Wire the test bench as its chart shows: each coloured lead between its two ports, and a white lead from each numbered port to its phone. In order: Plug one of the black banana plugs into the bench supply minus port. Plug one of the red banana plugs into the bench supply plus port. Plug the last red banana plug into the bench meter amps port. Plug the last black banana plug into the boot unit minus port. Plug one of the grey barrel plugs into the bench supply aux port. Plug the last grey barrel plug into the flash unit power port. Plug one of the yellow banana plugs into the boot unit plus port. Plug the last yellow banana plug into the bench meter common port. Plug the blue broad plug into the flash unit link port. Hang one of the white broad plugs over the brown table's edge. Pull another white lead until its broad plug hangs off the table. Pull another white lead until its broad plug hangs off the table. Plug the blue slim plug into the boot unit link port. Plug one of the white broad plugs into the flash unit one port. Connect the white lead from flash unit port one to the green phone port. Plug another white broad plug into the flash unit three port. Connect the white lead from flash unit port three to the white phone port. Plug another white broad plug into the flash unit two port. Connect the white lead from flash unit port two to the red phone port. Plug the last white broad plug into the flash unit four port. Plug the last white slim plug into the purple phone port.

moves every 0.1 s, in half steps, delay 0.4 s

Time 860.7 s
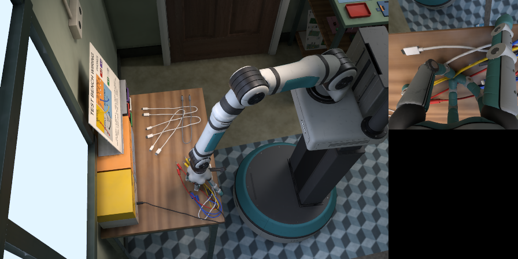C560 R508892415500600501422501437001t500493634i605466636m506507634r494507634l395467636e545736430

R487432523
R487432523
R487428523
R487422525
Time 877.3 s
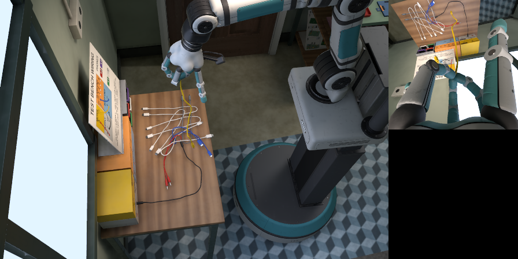C560 R488735435472596494418473450000t500494634i600468640m506507634r494507634l400468640e608671459

R424574509495522505500
R425574507495520505500
R427574507493518507500
R431570507493516507500
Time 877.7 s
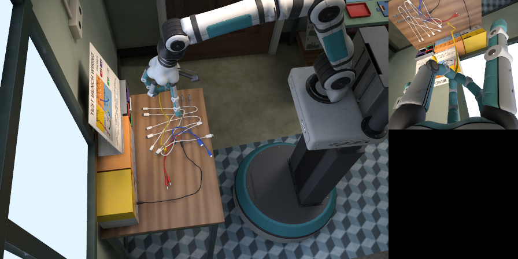C560 R471752436472596495411472464000t500494634i600468640m506507634r494507634l400468640e590677457

R447560507495514505500
R467552508498508502500
R482548512500504498500
R492548515500502498500
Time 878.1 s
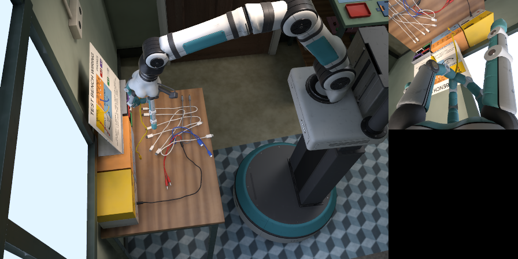C560 R454769437469595496408468479000t500494634i600468640m506506634r494507634l400468640e574686455

R495550524500500498500
R496550536
R494554550500500502500
R493556560499502506500
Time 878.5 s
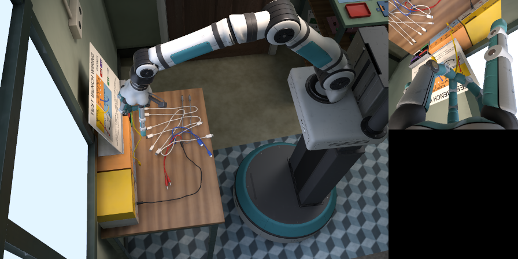C560 R446783439469595496406469485000t500494634i600468640m506506634r494507634l400468640e563695454

R494560566501502506500
R494558568501502504500
R496558566500504502500
R496558566498508500500
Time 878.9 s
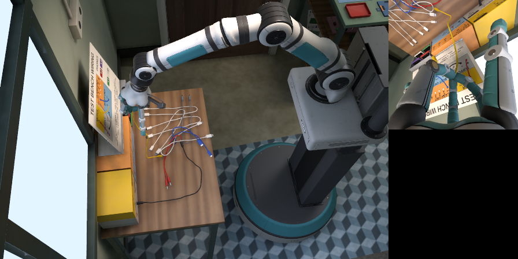C560 R445793447469595496406469485000t500494634i600468640m506506634r494507634l400468640e560698457

R496558566498510498500
R496558564499512496500
R498558564497512494500
R498558564495512493500
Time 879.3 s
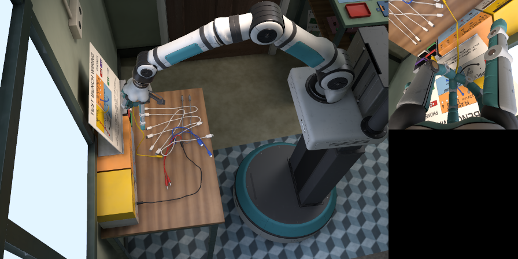C560 R443808463467594497406467488000t500494634i600468640m506506634r494507634l400468640e555704463

R498558564495514493500
R500558566497516494500
R504558565495520493500
R508558564495524493500
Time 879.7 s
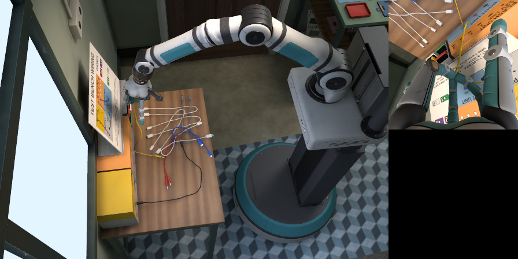C560 R441820475471596498405471496000t500494634i600468640m506506634r494507634l400468640e550710468

R512558564493530495500
R516558563493538495500
R523556561493544493500
R527556562491548493500
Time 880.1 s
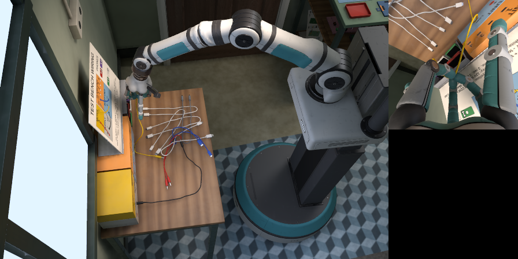C560 R441833489476597498403476510000t500494634i600468640m506506634r494507634l400468640e545721475

R527556560491550493500
R529556560493552493500
R529554556493552491500
R532554548493548491500
